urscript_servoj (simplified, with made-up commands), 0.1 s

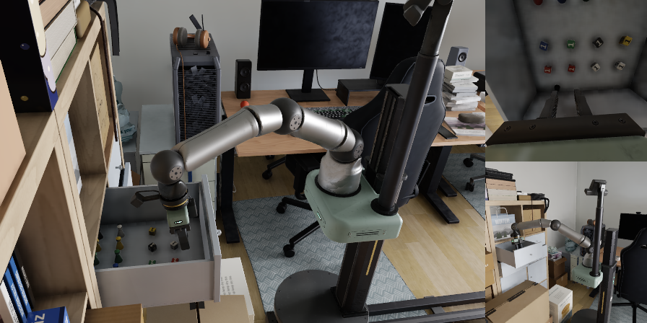R joints -30 53 0 47 4 87 28, 602 348 1023, -14 1 -99, 3 -100 -1, 31. Torso joints 516. Base. Camera 624 1148 1770, -17 -83 -54, -98 17 4
servoj([-0.5303, 0.9168, -0.0045, 0.8232, 0.0783, 1.5155, 0.4860])
rq_move(182)
set_torso([0.516])
set_base([0.000, 0.000, 0.0000])

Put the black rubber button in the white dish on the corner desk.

servoj([-0.5325, 1.0454, 0.0206, 0.6675, 0.1207, 1.6622, 0.5282])
